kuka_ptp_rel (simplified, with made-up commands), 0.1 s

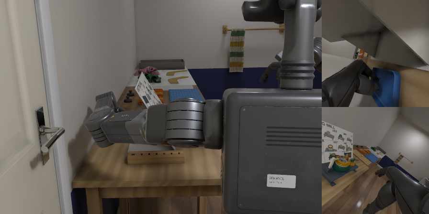R joints 86 31 -49 108 -129 81 -138, 571 -54 259, 29 21 -94, 87 36 35, 96, tips 15 -12 123, 24 106 124, 6 107 125, -10 40 66, -22 39 60. L joints 71 55 -47 47 81 -43 -57, 676 590 42, 33 37 -87, -88 46 -13, 0, tips 16 -38 124, 17 -52 126, 7 -45 62, -10 -43 56, -22 -42 51. Torso joints 189. Base. Camera -591 177 498, 95 16 -26, 16 -99 -2

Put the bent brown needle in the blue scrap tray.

L: PTP_REL {A1 -0.28, A2 -0.18, A3 0.12, A4 -0.29, A5 0.16, A6 0.28, A7 -0.34}
